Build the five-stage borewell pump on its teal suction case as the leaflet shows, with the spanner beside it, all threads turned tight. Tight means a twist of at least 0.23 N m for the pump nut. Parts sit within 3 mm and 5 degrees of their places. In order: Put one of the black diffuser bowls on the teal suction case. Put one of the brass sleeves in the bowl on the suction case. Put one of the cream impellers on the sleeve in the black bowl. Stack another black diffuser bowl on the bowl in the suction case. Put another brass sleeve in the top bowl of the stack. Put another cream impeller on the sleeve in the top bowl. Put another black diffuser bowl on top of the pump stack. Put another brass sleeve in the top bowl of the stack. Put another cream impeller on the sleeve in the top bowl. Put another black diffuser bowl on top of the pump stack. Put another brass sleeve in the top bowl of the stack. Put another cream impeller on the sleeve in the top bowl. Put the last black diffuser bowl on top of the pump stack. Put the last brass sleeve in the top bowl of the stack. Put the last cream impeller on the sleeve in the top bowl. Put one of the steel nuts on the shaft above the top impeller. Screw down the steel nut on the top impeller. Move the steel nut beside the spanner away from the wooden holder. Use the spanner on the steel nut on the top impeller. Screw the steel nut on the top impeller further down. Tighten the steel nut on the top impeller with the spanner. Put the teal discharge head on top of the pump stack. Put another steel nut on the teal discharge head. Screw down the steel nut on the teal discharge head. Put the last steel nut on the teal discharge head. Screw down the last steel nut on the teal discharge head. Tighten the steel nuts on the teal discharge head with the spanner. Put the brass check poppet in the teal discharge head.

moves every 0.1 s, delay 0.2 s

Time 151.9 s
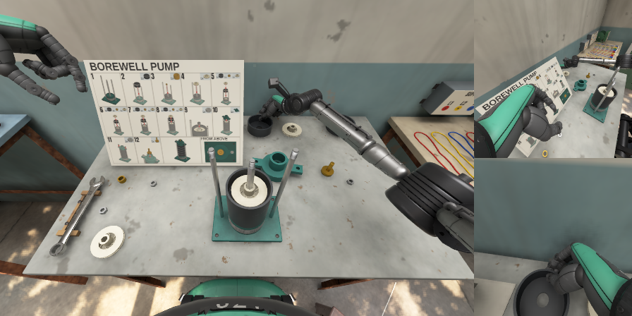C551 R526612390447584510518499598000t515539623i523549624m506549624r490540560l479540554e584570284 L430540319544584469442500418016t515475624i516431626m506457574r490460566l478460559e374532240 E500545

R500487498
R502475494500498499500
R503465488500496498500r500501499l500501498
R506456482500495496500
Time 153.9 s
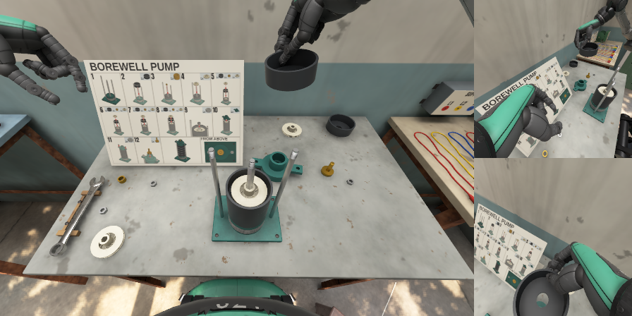C551 R524538343461592492478500598000t515539623i523549624m506549624r490543556l478542551e604544283 L430541319544584469442500418016t515475624i516431626m506457574r490460566l478460559e374532240 E500545

R471497453498485505500
R472508454496483506500
R474518456495481506500
R477525459495482506500
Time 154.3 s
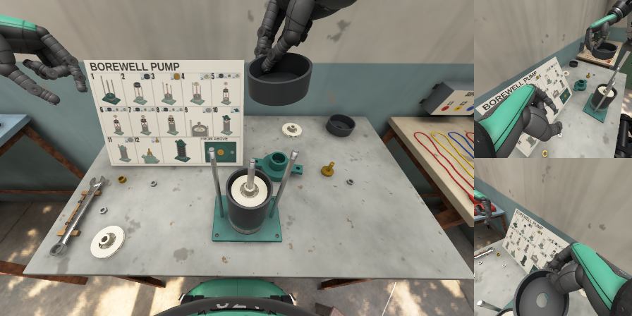C551 R512534324460590483460499592000t515539623i523549624m506549624r490543556l478542551e603544284 L430541319544584469442500418016t515475624i516431626m506457574r490460566l478460559e375532240 E500545

R480526464496484506500
R485521471497487506500
R491515478498492504500
R496509486
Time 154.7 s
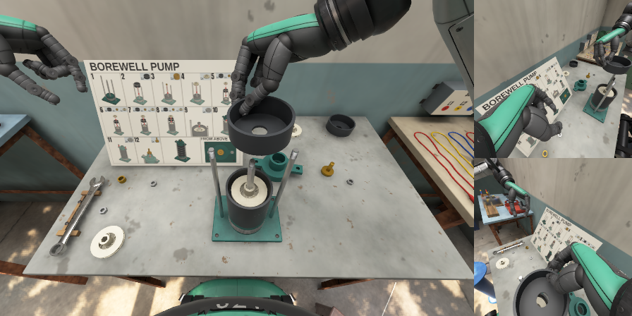C551 R503543308459586469440500580000t515539623i523549624m506549624r490543556l478542551e603552282 L430541319544584469442500418016t515475624i516431626m506457574r490460566l478460559e374532240 E500545

R498505492
R499502495
hold
R500500499
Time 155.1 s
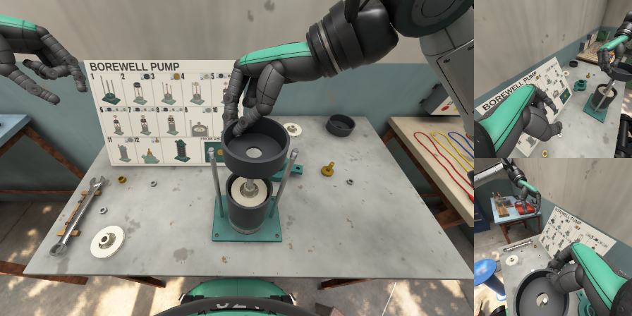C551 R501547302458584466436499577000t515539623i523549624m506549624r490543556l478542551e604556279 L430540319544584469442500418016t515475624i516431626m506457574r490460566l478460559e374532240 E500545

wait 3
R500505503
R499512506499500499500
R499521506
R499527503
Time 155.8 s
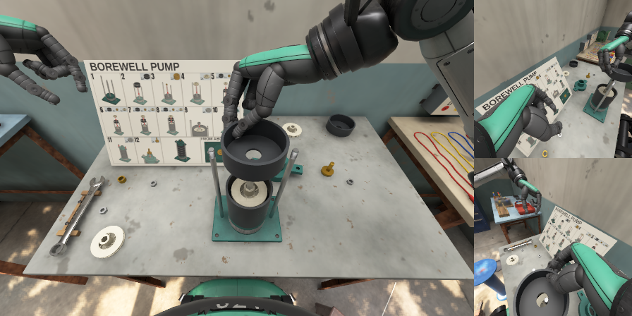C551 R501549302458584466436500577000t515539623i523549624m506549624r490543556l478542551e604557279 L430541319544584469442500418016t515475624i516431626m506457574r490460566l478460559e374532240 E500545

R500536501e510511484
R501539500e510512482
R501533500e508511485
R500523500
